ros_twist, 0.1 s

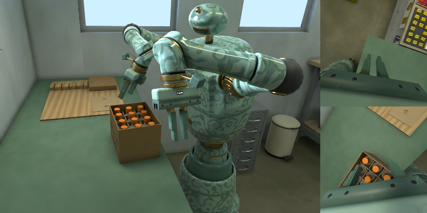R 476 -13 209, 38 -20 -90, -67 -73 -12, 75. L 457 487 294, -1 35 -94, 100 0 -1, 16. Base. Camera 697 951 617, -33 -84 -43, -94 35 4

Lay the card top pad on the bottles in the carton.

right_twist: {linear: {x: 0.013, y: -0.109, z: 0.002}, angular: {x: 0.16, y: 0.00, z: -0.69}}
right_gripper: {position: 0.079}
left_twist: {linear: {x: 0.000, y: 0.000, z: 0.000}, angular: {x: 0.00, y: 0.00, z: 0.00}}
left_gripper: {position: 0.016}
cmd_vel: {linear: {x: 0.000, y: 0.000}, angular: {z: 0.00}}
